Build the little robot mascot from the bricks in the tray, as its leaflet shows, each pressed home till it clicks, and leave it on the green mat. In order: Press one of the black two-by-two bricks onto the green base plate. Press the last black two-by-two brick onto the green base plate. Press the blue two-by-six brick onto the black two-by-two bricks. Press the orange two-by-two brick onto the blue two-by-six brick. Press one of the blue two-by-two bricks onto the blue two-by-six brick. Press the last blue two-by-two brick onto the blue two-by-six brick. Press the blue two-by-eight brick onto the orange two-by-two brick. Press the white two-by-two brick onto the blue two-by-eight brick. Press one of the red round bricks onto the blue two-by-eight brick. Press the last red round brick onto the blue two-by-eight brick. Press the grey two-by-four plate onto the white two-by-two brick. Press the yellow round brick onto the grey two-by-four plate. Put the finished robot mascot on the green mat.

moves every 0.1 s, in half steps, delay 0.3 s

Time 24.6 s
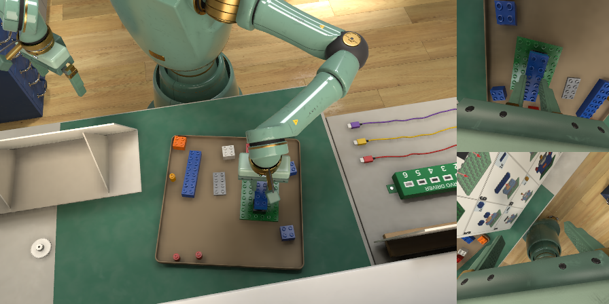C561 R399694405500600500414500552110e351637459 L518731351501600501400501508024e564674406

L500504502
L500504502
L500510502
L500516500
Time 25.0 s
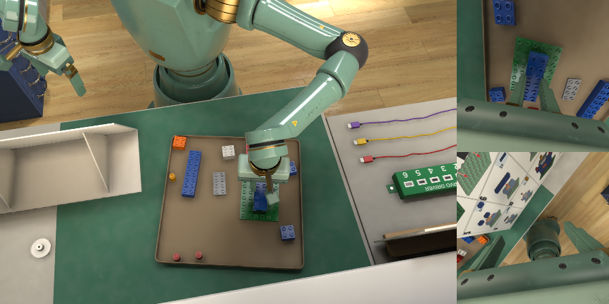C561 R399694405500600500414500552110e351637459 L518733351501600501400501508024e564674406

L502522500
L502528502
hold
hold
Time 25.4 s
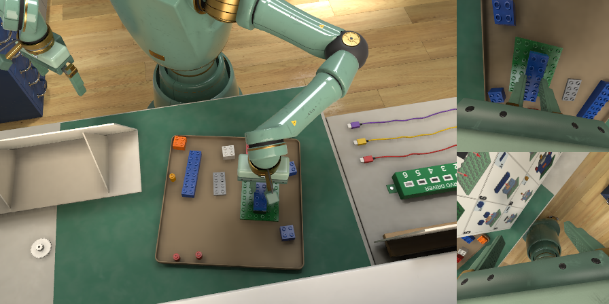C561 R399693406500600499414500551110e351637459 L518733351501600500400501508024e564674406

hold
L500510502
L500500502
L500498502
L500498502502500500515
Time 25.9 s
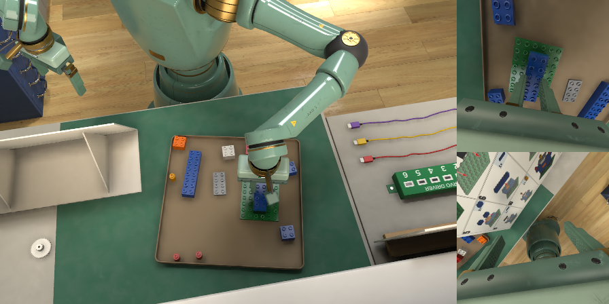C561 R399694406500600499414500552110e351637459 L518734351501600500400501508024e564674406

L500498502500500500505
hold
hold
L500496500
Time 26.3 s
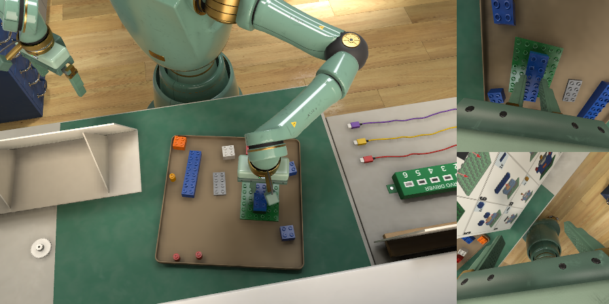C561 R399693405500600500414500552110e351637459 L518734351501600501400501508034e564674406

L500490500
L496484503
L483484516
L463486532
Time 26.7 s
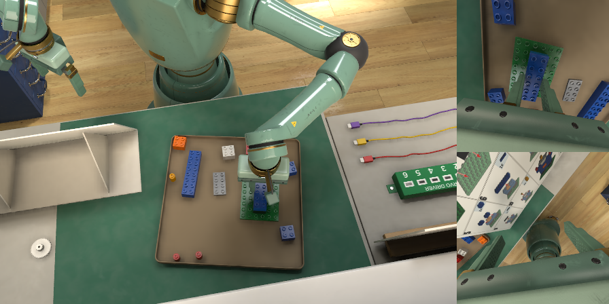C561 R399693405500600500414500552110e351637459 L518733351501600500400501508029e564674406

L442494546502502500500
L427502555
L422506560500502502500
L421504563500504502500
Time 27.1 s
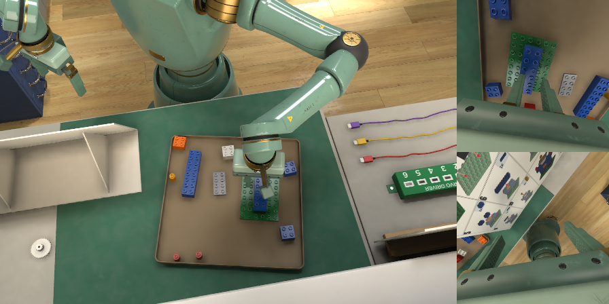C561 R399693405500600500414500552110e351637459 L513730356501600500400501508029e563673405

L421504563500504502500
L421506563500504502500e465476458
L423506562e456470456
L422504560500504502500
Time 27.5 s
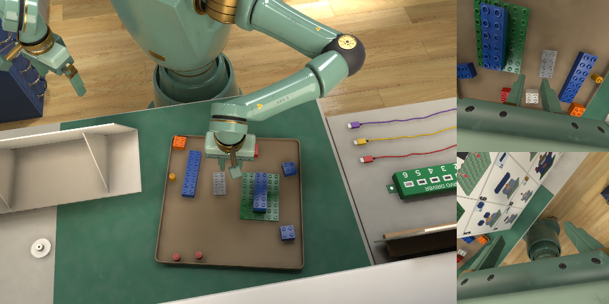C561 R399693405500600500414500552110e351637459 L496731368501600500401501511029e558670399

L425504562502504502500
L428504559
L437506551502502502500
L449508541
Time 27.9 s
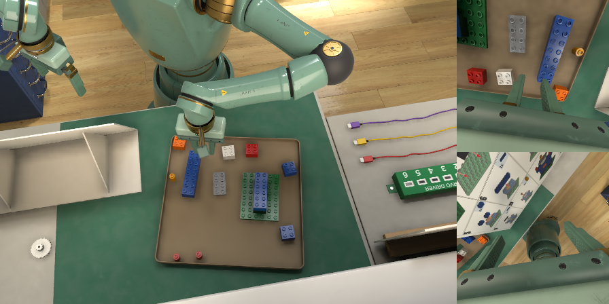C561 R399693405500600500414500552110e351637459 L479733381501600499401501513029e547664389

L468514525
L484518511
L495512505
L498504502
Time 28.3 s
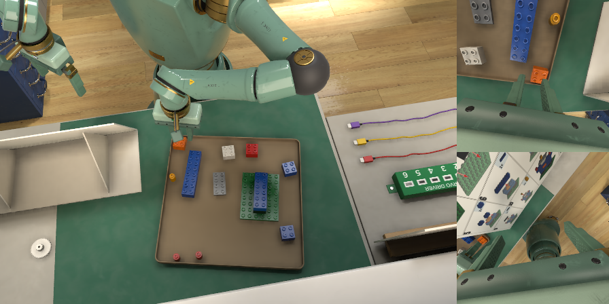C561 R399694405500600500414500552110e351637459 L466734390501600500401501514029e534661381

hold
hold
L499506494
L498514490
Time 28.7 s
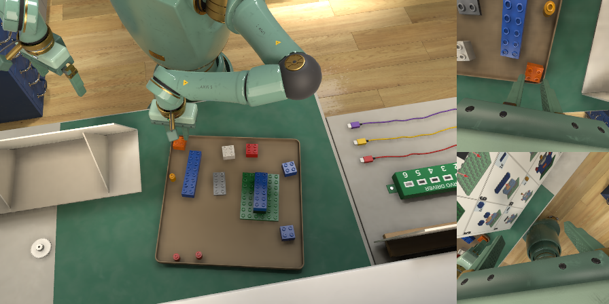C561 R399693405500600500414500552110e351637459 L465737391500600500401500514029e533662381

L499516494
L500514498
L500508500
hold
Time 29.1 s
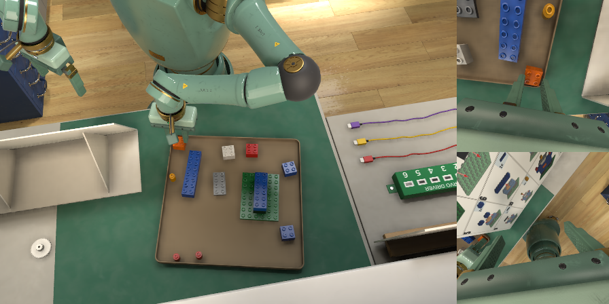C561 R399694405500600500414500552110e351637459 L465739390500600500401500514029e533663380

hold
L500500500500502500471
hold
hold
hold
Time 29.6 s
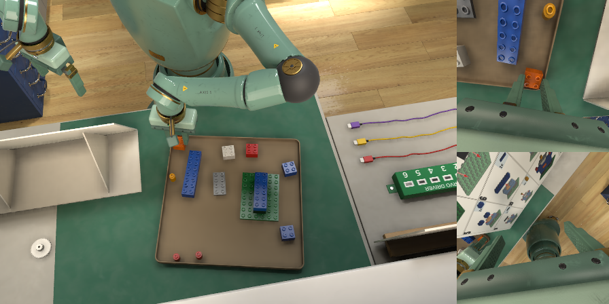C561 R399694405500600500414500552110e351637459 L465740390500600500401500514029e533664380

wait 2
L502488502
L504472499
L515458491
L529452480500498500500
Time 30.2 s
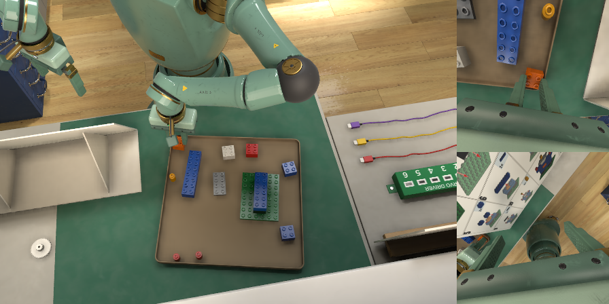C561 R399694405500600500414500552110e351637459 L465740390501600500401500515024e533663380

L553462461
L571478447498496498500
L580486441
L582486439500496498500
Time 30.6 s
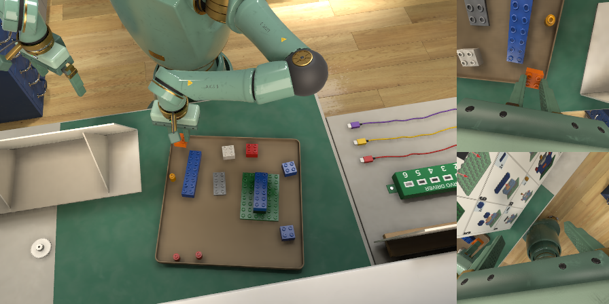C561 R399693405500600500414500552110e351637459 L469731386500600500401500515024e542662386

L582486441500496498500
L582488441500496498500
L584488438500496498500
L582486439
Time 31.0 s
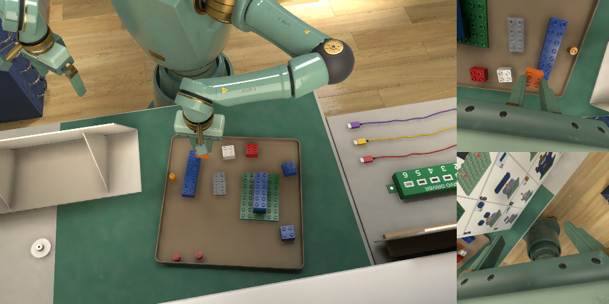C561 R399694405500600500414500552110e351637459 L486728374499600501401499512024e556668397

L580486441499496496500
L578488444
L568494452498498498500
L553500461498498498500
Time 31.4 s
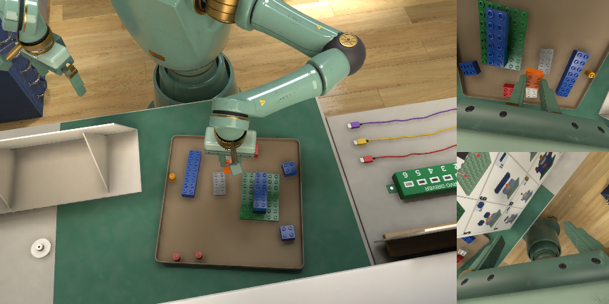C561 R399694405500600500414500552110e351637459 L504725361500600501401499510024e562672404

L534510475
L516516489
L505512497
hold
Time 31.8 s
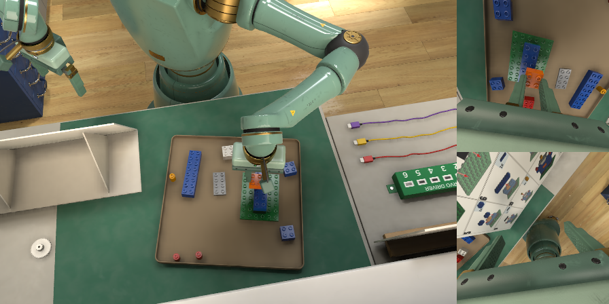C561 R399693405500600500414500552110e351637459 L517724352500600501400500508024e564673406

hold
hold
hold
hold
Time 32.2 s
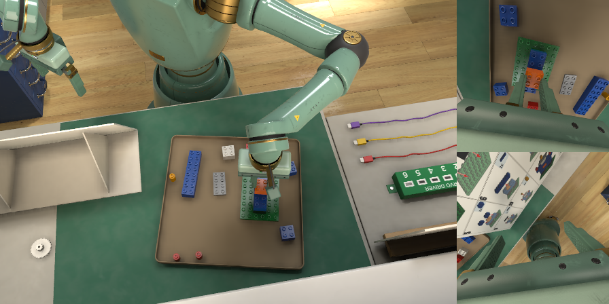C561 R399694405500600500414500552110e351637459 L518727351501600501400501508024e564673406

L498500500
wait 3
L500502502
L498504502
L500504502
L500504500
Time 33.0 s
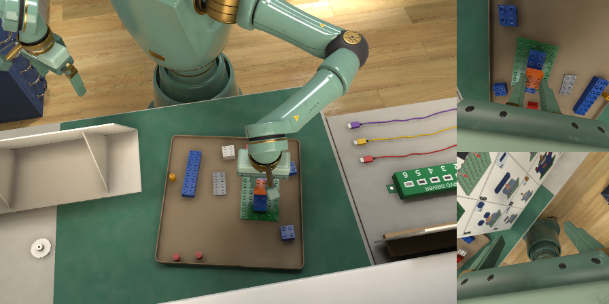C561 R399694405500600500414500552110e351637459 L518727351501600501400501508024e564673406

L500504500
L500504502
L500512502
L500520502
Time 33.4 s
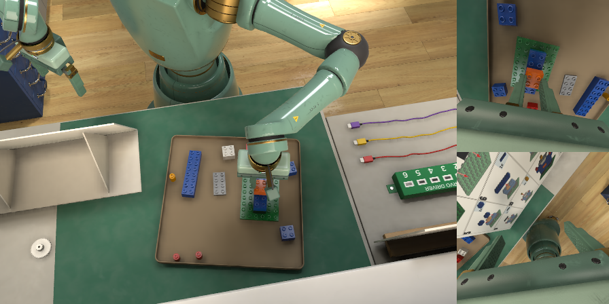C561 R399693405500600500414500552110e351637459 L518728351501600501400501508024e564673406

L500522502
hold
L502522502
hold
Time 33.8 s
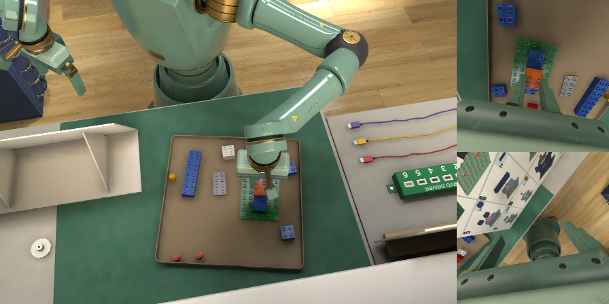C561 R399693406500600499414500551110e351637459 L518728351502600500400502508024e564673406

L502520502
L502510502
L502500502
L502496502
hold
L500496502
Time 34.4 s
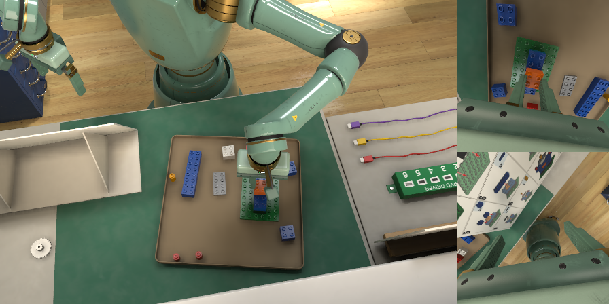C561 R399694405500600500414500552110e351637459 L518728351501600500400501508024e564673406

L500500502
hold
hold
L500500500
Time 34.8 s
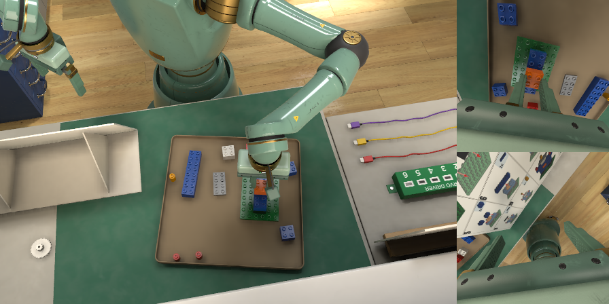C561 R399693405500600500414500552110e351637459 L518728352501600501400501508024e564673407

L500502500
hold
hold
L500500502
hold
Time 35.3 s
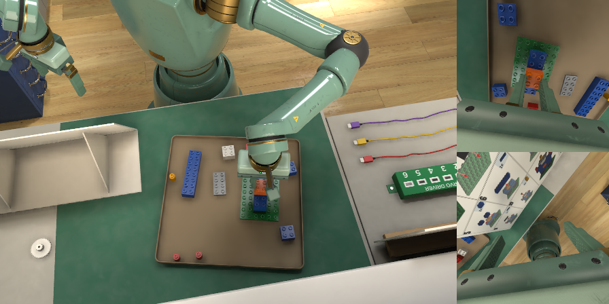C561 R399693405500600500414500552110e351637459 L518728351501600501400501508024e564673406

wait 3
L500502502
L500510502
L500518502
L500518502
hold
hold
L500506502
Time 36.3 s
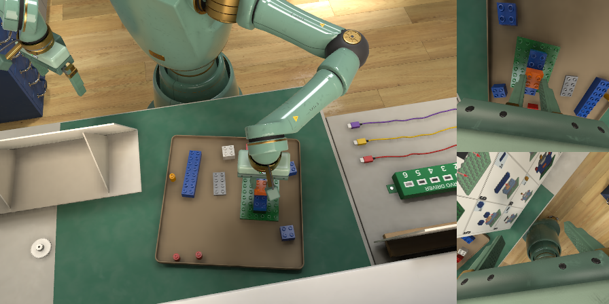C561 R399693406500600499414500551110e351637459 L518729352501600500400501508024e564673407

L500500502
L500498502
L500498502500500500514
L500498502500500500505
L500498500
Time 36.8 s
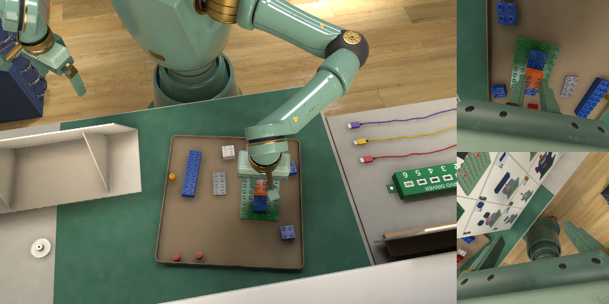C561 R399694405500600500414500552110e351637459 L518729352501600501400501508024e564674407

hold
hold
L500490502
L502480500
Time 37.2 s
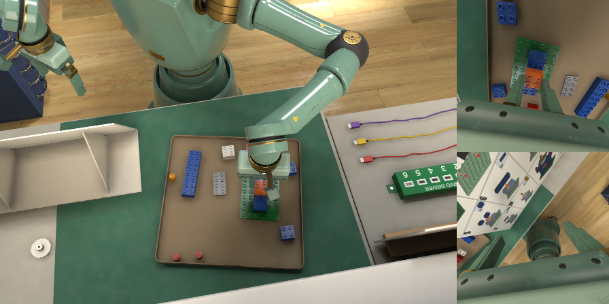C561 R399693405500600500414500552110e351637459 L518729352501600501400501508029e564673407

L508474488
L517478472500496500500
L529498449500492500500
L539522431498490500500
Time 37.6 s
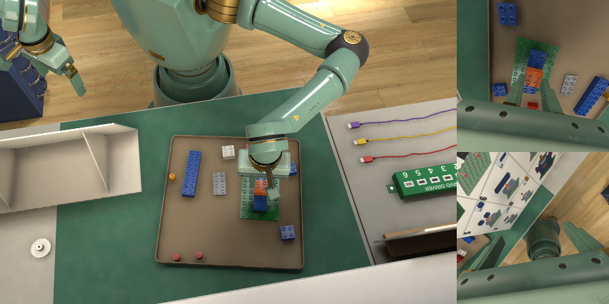C561 R399693405500600500414500552110e351637459 L519726351501600500400501508029e564673406

L542532424498488500500
L540532427498488500500
L535530438498490500500
L529528451498492500500
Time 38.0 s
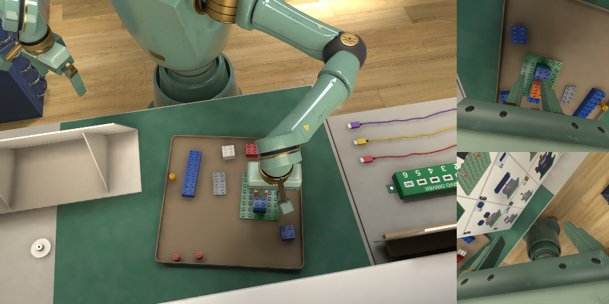C561 R399694405500600500414500552110e351637459 L525728339500600501400500502029e560671401

L518524470
L508522488496498499500
L504514497
hold
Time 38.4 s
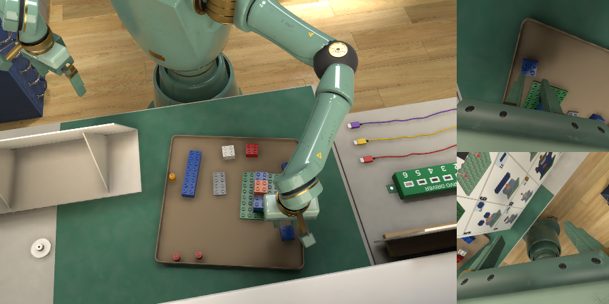C561 R399694405500600500414500552110e351637459 L532734327499600501400499495029e554670395

hold
hold
L502506502500496500500
L505516503500492500500
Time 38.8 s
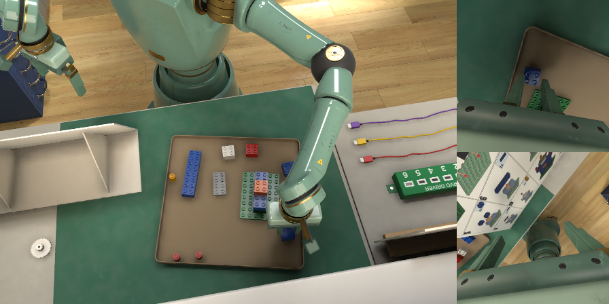C561 R399694405500600500414500552110e351637459 L533737326500600500400500494029e554671395

L503518504
L500516502
L500510502
hold
L500502502500500500470
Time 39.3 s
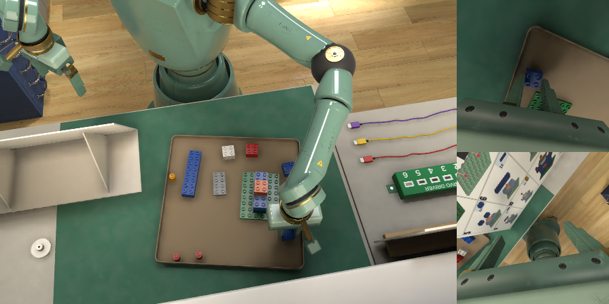C561 R399694405500600500414500552110e351637459 L534740327500600500400500491029e554671395

hold
hold
hold
hold
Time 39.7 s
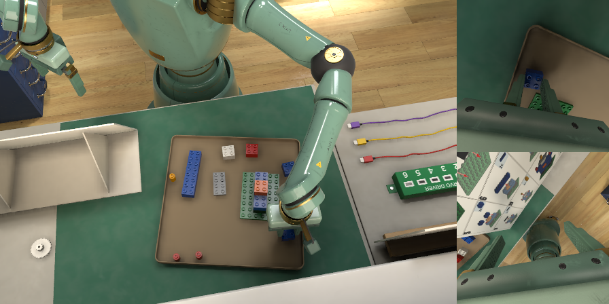C561 R399694405500600500414500552110e351637459 L534740327500600499400500491025e554671395

hold
L500488502
L498472502
L490450512500502500500
L477434527502508500500
L458434547502516500500
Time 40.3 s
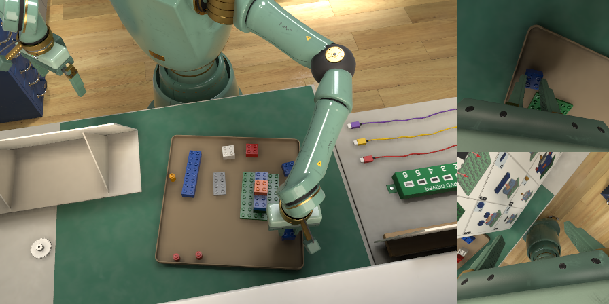C561 R399694405500600500414500552110e351637459 L534738327500600499400500491025e555671395

L445442560502520498500
L445452560504518497500
L453464552504516499500
L467488537
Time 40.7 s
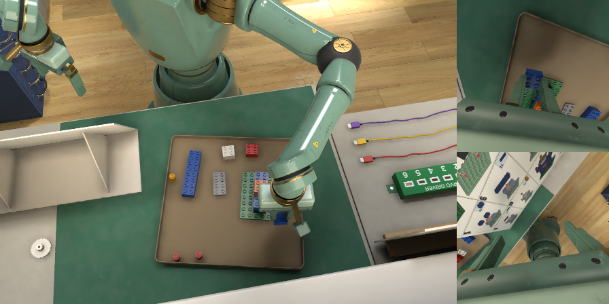C561 R399694405500600500414500552110e351637459 L525724335501600499400501501024e559670400

L482508520
L494512509
L498504502500502500500
hold
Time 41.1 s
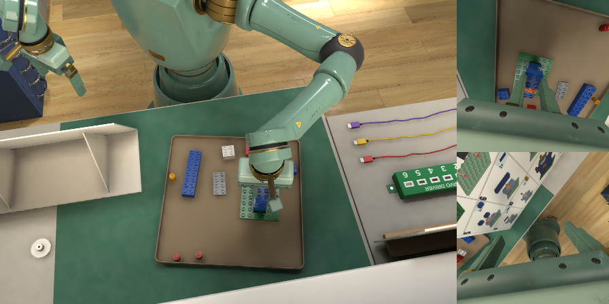C561 R399694405500600500414500552110e351637459 L518721343501600500400501508024e560670401

hold
L500504500
L500512498500502500500
L500518500
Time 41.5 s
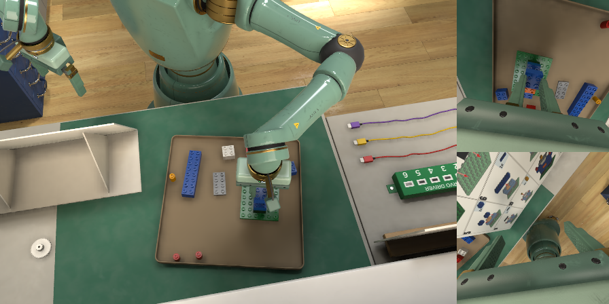C561 R399693405500600500414500552110e351637459 L518722343501600500400501509024e560671401

L502522502
L502518502
L500512502
L501506504
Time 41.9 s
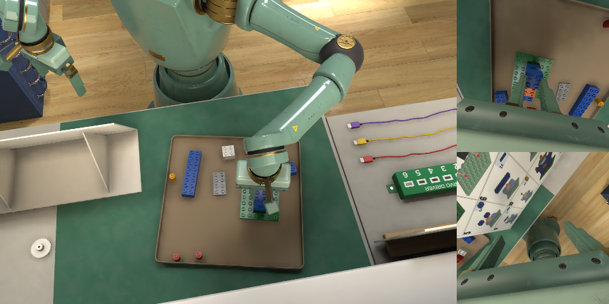C561 R399694405500600500414500552110e351637459 L518726343502600501400501510024e560671401

L501504504
L500504502
L500506500
L500512500
